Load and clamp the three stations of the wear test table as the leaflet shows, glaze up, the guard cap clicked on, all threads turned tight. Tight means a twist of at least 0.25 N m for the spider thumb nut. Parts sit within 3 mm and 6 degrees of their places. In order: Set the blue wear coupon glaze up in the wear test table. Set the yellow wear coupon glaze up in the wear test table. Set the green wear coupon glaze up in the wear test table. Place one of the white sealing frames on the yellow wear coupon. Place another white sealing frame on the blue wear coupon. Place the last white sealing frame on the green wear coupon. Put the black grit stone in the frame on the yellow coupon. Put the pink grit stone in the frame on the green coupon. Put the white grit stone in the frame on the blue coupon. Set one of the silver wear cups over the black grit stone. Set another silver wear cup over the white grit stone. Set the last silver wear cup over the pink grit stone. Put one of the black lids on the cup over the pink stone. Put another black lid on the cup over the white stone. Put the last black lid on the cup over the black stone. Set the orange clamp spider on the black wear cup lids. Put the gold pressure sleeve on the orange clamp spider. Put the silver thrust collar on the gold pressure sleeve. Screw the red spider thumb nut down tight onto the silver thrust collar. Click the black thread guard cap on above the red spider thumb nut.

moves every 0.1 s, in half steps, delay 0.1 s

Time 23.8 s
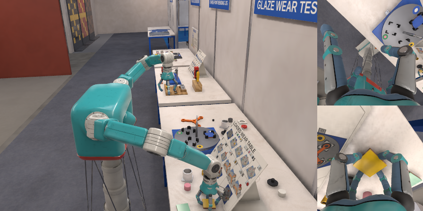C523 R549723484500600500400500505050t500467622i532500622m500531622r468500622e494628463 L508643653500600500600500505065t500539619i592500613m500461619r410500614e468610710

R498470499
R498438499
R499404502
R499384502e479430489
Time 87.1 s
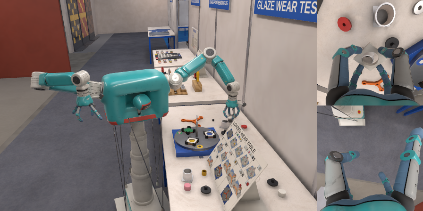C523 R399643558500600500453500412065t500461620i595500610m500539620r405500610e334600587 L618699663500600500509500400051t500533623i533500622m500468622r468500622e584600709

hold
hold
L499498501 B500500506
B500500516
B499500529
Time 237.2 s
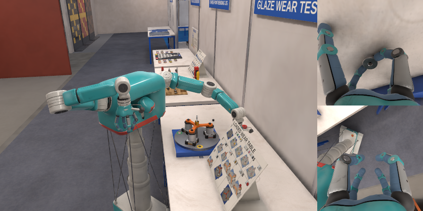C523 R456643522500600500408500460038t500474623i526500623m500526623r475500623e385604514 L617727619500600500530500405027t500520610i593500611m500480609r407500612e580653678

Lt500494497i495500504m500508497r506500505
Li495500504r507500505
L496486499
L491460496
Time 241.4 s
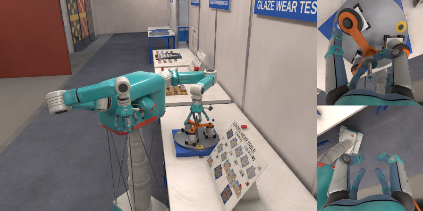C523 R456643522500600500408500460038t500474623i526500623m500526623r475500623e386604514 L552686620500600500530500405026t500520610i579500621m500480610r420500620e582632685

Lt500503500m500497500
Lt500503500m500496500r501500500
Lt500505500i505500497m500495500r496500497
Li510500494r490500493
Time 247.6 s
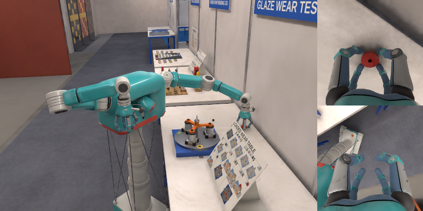C523 R456643522500600500408500460038t500474623i526500623m500526623r475500623e385603514 L645723668504600500597496478047t500530623i531500623m500469623r469500623e580648698

Lt500496500i497500500m500503500r503500500
L498498502t500497501i502500501m500498501r502500501
Lt500496500
Lt500496499i494500499m500506499r505500499
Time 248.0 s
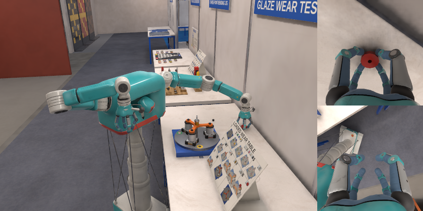C523 R456643522500600500408500460038t500474623i526500623m500526623r475500623e385603514 L645723668504600500597496478039t500525623i527500623m500472623r474500623e580648698

Lt500488495i482500493m500519493r517500493
Lt500484492i476500489m500525488r523500488
Lt500482490i475500487m500527486r526500486
Lt500483491i476500488m500526487r525500487
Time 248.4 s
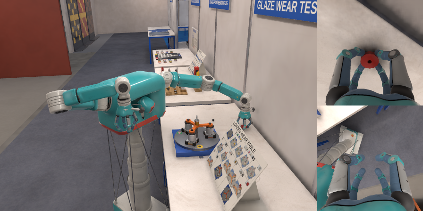C523 R456643522500600500408500460038t500474623i526500623m500526623r475500623e385603514 L645723668504600500597496478035t500523622i525500622m500475622r476500622e580648698

hold
hold
L491466496498498500500i475500488
L479434488500494500500
L456414479500486500500t500482491i474500487m500528486r526500486
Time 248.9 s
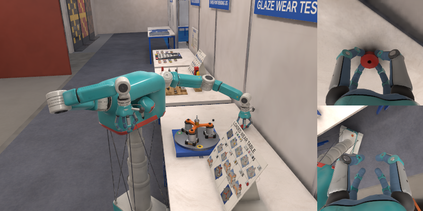C523 R456643522500600500408500460038t500474623i526500623m500526623r475500623e385603514 L644721668503600500598497479034t500523622i524500622m500475622r476500622e580646700

L433408468500478500500t500483492i476500488m500526487r525500487
L419406459500472500500t500482491i474500486m500528485r526500486
L414408454500468500500t500480489i471500483m499531482r530500483
L407412451500466500500t500477487i468500480m499534479r532500479
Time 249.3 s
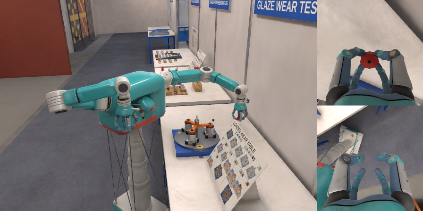C523 R456643522500600500408500460038t500474623i526500623m500526623r475500623e385603514 L631702661504600500600496493034t500523622i524500622m500475622r476500622e578633711

L404418448498464502500t500476486i466500479m499535478r534500478
L400424447498462502500m499535478
L397430445500462500500m499535478
L395436444500462500500e504474481
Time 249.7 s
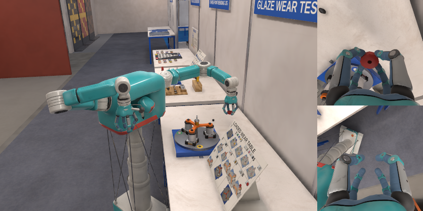C523 R456643522500600500408500460038t500474623i526500623m500526623r475500623e385603514 L610685650503600501598497520034t500522622i524500622m500475622r477500622e576625715

L392442441500462500500e508478472
L388450441500462502500e511484460
L386458440500464502500
L386468440500466500500
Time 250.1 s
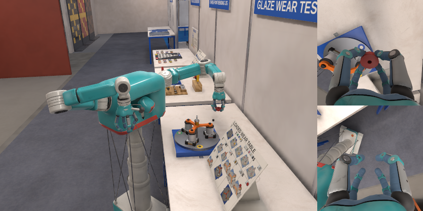C523 R456643522500600500408500460038t500474623i526500623m500526623r475500623e385603514 L587673638503600502589496546034t500522622i524500622m500475622r477500622e578620709

L388476439498468500500
L395488444498472500500
L407498452500478500500
L426504464500484500500
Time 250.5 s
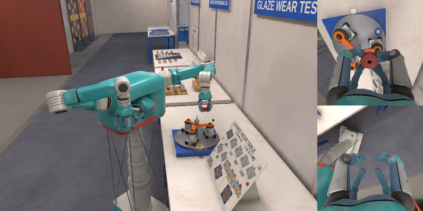C523 R456643522500600500408500460038t500474623i526500623m500526623r475500623e385603514 L563668625503600503576496565034t500522622i524500622m500475622r477500622e581619694

L449506475500490500500t500479488i469501482m499533480r531501481
L475504489t500484492i476501488m499526487r524501488
L491500498498498502500i476501488m499526486r524501487
Li476501488m498526486r524501487
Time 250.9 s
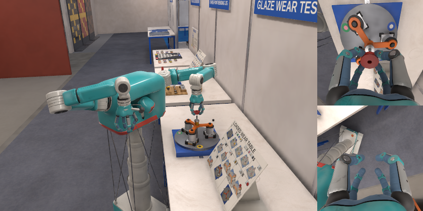C523 R456643522500600500408500460038t500474623i526500623m500526623r475500623e385604514 L551670619503600504570495571034t500522622i524500622m500475622r477500622e581620682

Li476501488m498526487r524501487
L500498502i476501488m498526487r524501487
L502502502498500502500i476501488m498526487r524501487
L505504503i476501488m498526486r524501487
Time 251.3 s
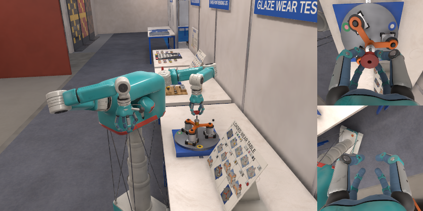C523 R456643522500600500408500460038t500474623i526500623m500526623r475500623e385604514 L551670619502600503570497572034t500523622i524500622m500475622r476500622e582620683

L505506503498500502500i476501488m498526487r524501488
L503506503i476501488m498526487r524501488
L500506502i476501488m498526487r524501488
L500508502i476501488m498526486r524501487
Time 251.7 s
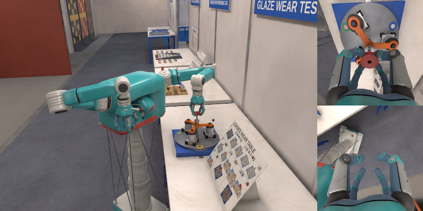C523 R456643522500600500408500460038t500474623i526500623m500526623r475500623e385604514 L552671620500600502570499572034t500523622i524500622m500475622r476500622e582622685

L498510500i476501488m498526486r525501487
L498510500i476501488m498526486r524501487
L498514500t500482491i474501486m498528485r526501486
L498518500t500484492i476501488m498526487r524501487
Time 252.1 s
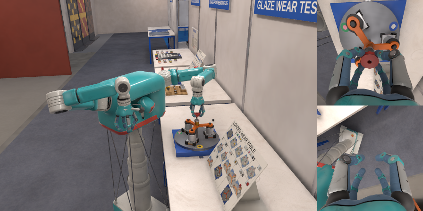C523 R456643522500600500408500460038t500474623i526500623m500526623r475500623e385604514 L552674620500600502570498572034t500523622i524500622m500475622r476500622e582623685

L498520500498500500500i476501488m498526487r524501487
L498518500i476501488m498526487r524501488
L500512500i476501488m498526487r524501487
L500506500i476502488m498526487r524501487
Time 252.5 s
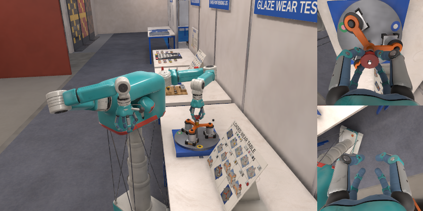C523 R456643522500600500408500460038t500474623i526500623m500526623r475500623e385604514 L552678620500600501570499572034t500523622i524500622m500475622r476500622e582625685

Lt500482491i474502486m498528485r526502486
Lt500480489i471502483m498531482r529501483
Lt500477488i468501481m498534479r532501480
Lt500476487i466502479m498535478r533501479
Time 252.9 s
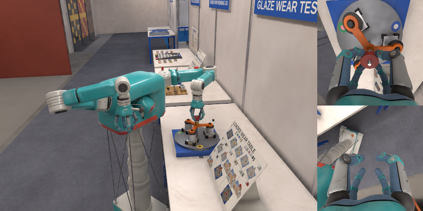C523 R456643523500600500408500460038t500474623i526500623m500526623r475500623e385603514 L552679620500600501570499572034t500523622i524500622m500475622r477500622e582626685

L500502500500508500500t500478488i468502480m498534479r532502480
L500502500500550502500t500479489i470502482m497532481r530502482e500500500
L500502500500594502500t500480490i471502484m497530483r529502484
L500502500500616502500t500481491i472502485m497529484r528502485
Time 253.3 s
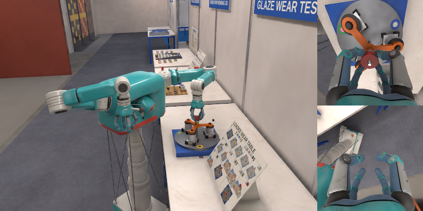C523 R456643523500600500408500460038t500474623i526500623m500526623r475500623e385603514 L552679620500600501580499560034t500523622i524500622m500475622r477500622e582626685

L500502500500620502500t500482491i473502485m497529484r527502485
L500502500500620502500i474502486m497528485r526502486
L500502502500622502500i474502487m497528485r526502486
L500502502501622504500t500483492i474502487m497527485r526502486
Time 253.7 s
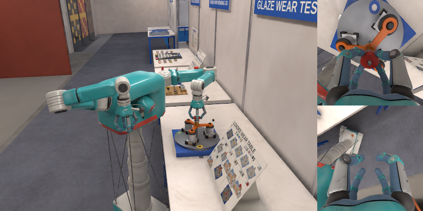C523 R456643522500600500408500460038t500474623i526500623m500526623r475500623e385603514 L552679619500600501598500478034t500523622i524500622m500475622r477500622e582627685

L500502502503620503500i475502487m497527485r526502486e500500498
L500502502500620502500i475502487m497527486r526502486
L500502502500620502500i475502487m497527486r525502487
L501502504500620502500i475502488m497527486r525502487
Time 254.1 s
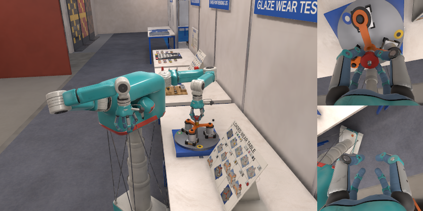C523 R456643522500600500408500460038t500474623i526500623m500526623r475500623e385604514 L552679619500600501543501410034t500523622i524500622m500475622r476500622e582627685

L503502503502622502500i475502488m497527486r526502487
L503502503502622502500i475502487m497527486r526502486
L502502502503620503500i476502488m497527486r526502486
L502502502503620503500i476502488m497527486r526502486
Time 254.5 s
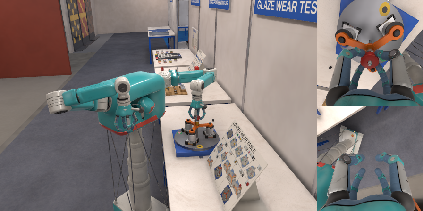C523 R456643522500600500408500460038t500474623i526500623m500526623r475500623e385604514 L552679619500600501457501410034t500523622i524500622m500475622r476500622e582629685

L502502502500620502500i476502488m497527486r526502486
L504502501500620502500i476502488m497526486r526502486e500502502
L504502501500620502500i476502488m497526486r526502486
L504502501502620502500i476502488m496526486r526502486
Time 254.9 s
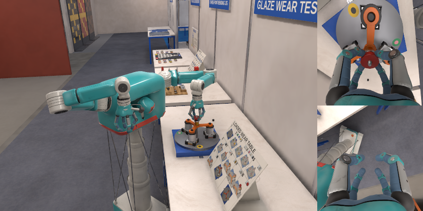C523 R456643523500600500408500460038t500474623i526500623m500526623r475500623e386604514 L551679620499600501403499477034t500523622i524500622m500475622r476500622e582630685

L504502499502620502500i476502488m496526486r526502486
L504502499500620502500i476503488m496526486r526502486
L504502499500620502500i476503489m496526487r526502486
L502502500500620500500i476503489m496526487r526503486
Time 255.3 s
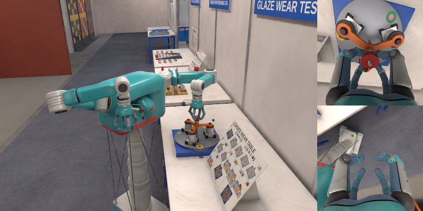C523 R456643523500600500408500460038t500474623i526500623m500526623r475500623e385604514 L552679620499600501421498562034t500523622i524500622m500475622r476500622e582632685

L502502500500620502500i476503489m496526487r526503486
L502500500500622502500i476503488m496526487r526503486e500502500
L502500498500614502500i476503488m496526487r526503486
L502502498500570500500i476503488m496526487r526503486
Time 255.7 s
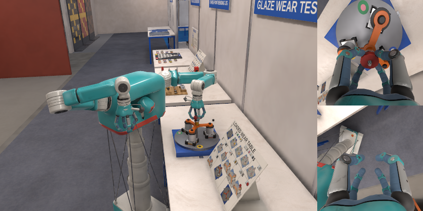C523 R456643523500600500408500460038t500474623i526500623m500526623r475500623e385604514 L552679620499600501499499600034t500523622i524500622m500475622r476500622e582633685

L500500500500526500500i476503488m496526487r526503486
Li476503488m496526487r526503486
Li476503488m496526487r526503486
Lt500487494i481502492m498520491r520502490
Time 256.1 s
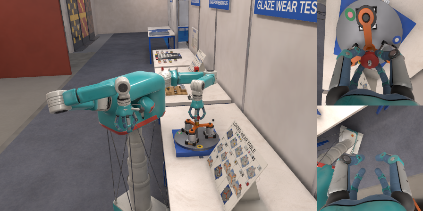C523 R456643522500600500408500460038t500474623i526500623m500526623r475500623e385604514 L552679620499600502530499595034t500523622i524500622m500475622r476500622e582633685

Lt500495499i493501498m499507498r507501498
Lt500501500i501500500m500499500r499500500
L500502498t500502500i502500500m500498500r498500500
Lt500503500i503500500m500497500r497500500
L500500500
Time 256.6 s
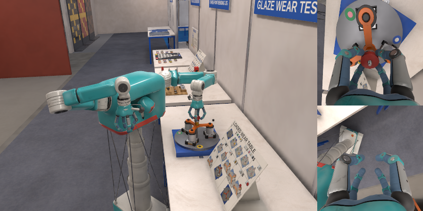C523 R456643522500600500408500460038t500474623i526500623m500526623r475500623e385604514 L552679620500600502530499595039t500526623i527500622m500473622r474500622e582633684

Lm500499500
hold
L500496502500492500500t500502500r499500500
L500496502500450498500i501500500m500499500r498500500
L498496500500406498500t500503501i502500501m500498501r498500501
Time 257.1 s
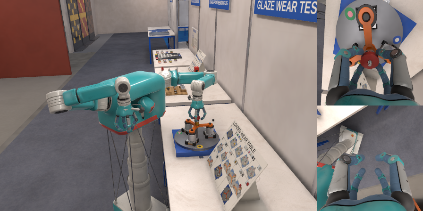C523 R456643522500600500408500460038t500474623i526500623m500526623r475500623e385604514 L552680620499600502528499596042t500527623i528500622m500471622r472500622e582633684

L498498500500386498500
L498498500500382498500t500501500e500488502
L500496502500380498500r499500500
L498496502500380498500
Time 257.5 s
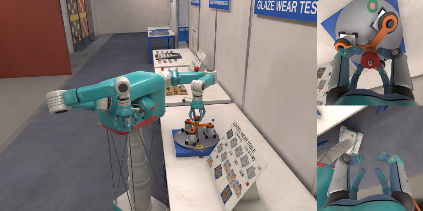C523 R456643522500600500408500460038t500474623i526500623m500526623r475500623e385603514 L552680619499600502452498588047t500530623i530500623m500470623r470500623e582632684

L498496500499380496500t500501500
L498496500501380496500
L500496500500380498500
L500498502500380498500
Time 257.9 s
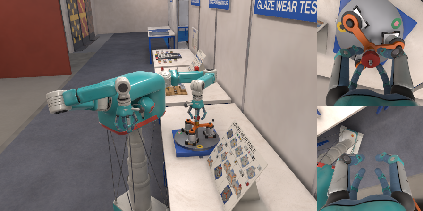C523 R456643522500600500408500460038t500474623i526500623m500526623r475500623e385603514 L552679620500600502401500517047t500531623i530500623m500470623r470500623e582631684

L498498502500380498500
L498496500500380498500e500492502
L498496500499382496500
L498498500499382496500
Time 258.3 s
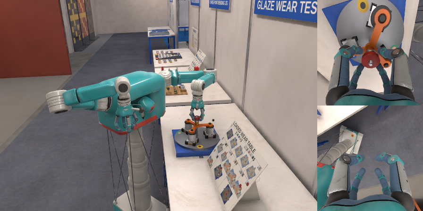C523 R456643522500600500408500460038t500474623i526500623m500526623r475500623e385603514 L552679619499600502425500433048t500531623i530500623m500470623r470500623e582630685

L498498502500382498500
L500496502500380498500e498488500
L500496500500380498500
L498496500500380498500
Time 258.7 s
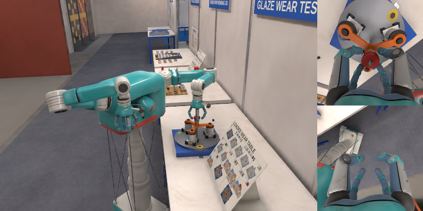C523 R456643522500600500408500460038t500474623i526500623m500526623r475500623e385603514 L552679620499600502505502400048t500531623i530500623m500470623r470500623e582628685

L498494500499380496500
L498496502501380496500
L498498502500380498500
L500498500500380498500
